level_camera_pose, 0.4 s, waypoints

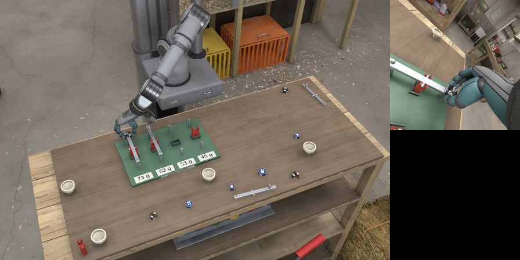R -250 1072 1027, 2 100 2, -100 2 -9, 22, tips 13 22 104, 20 56 105, 5 57 105. Base. Camera 1160, 0 72 70, 100 1 0
R438768507502600502400502491022t500500500i500500500m500500500 B500500500

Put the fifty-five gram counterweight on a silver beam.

R438766507502600502400502491034t500491500i500508500m500507500
